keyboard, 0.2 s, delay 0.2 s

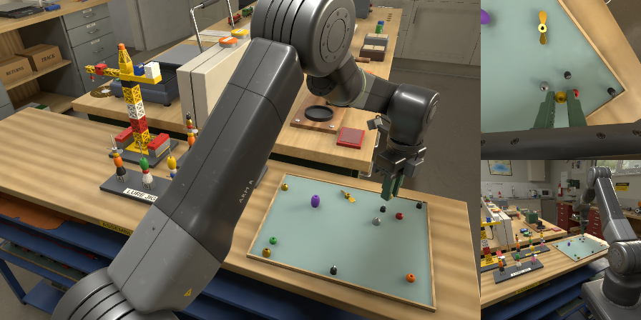R 336 540 620, 0 100 0, 84 0 54, 16. Base. Camera 624, -2 58 82, 100 3 0

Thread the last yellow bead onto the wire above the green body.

> a47 r10 w10 e5 x6
